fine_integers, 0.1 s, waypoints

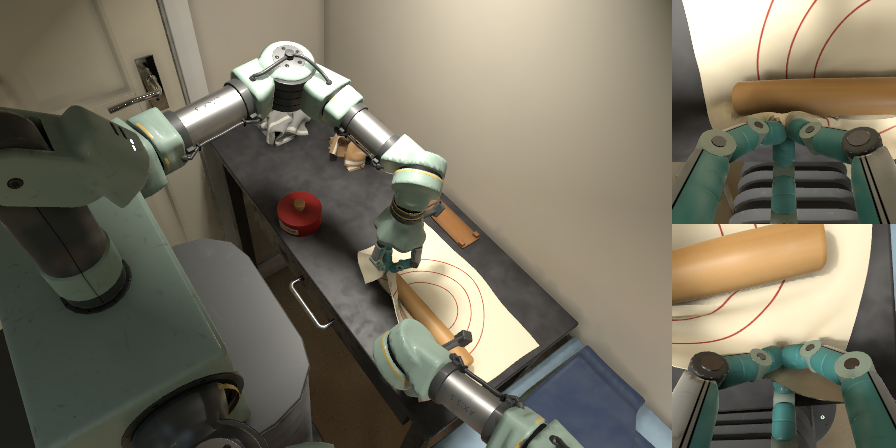R 398 -159 862, 33 8 -94, -59 -76 -27, 0, tips 0 -8 143, 7 2 142, -6 4 143. L 466 33 911, -14 0 -99, 50 -86 -7, 0, tips 0 12 145, 6 -3 144, -5 -3 144. Base. Camera 82 -342 1732, 34 50 -80, 84 -55 2
39794,-15900,86237,-27522,9869,-4297,0,0,-812,14303,699,165,14204,-615,374,14274,46643,3265,91121,-29888,-8148,2131,0,0,1181,14510,608,-258,14369,-459,-286,14381,0,0,0

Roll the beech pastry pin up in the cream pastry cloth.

40001,-16021,86650,-27786,9688,-3952,591,0,441,13572,-1196,-628,12898,1279,-716,12864,46648,3298,91120,-29890,-8149,2130,0,0,398,14054,-379,230,13821,630,319,13682,55,3,2
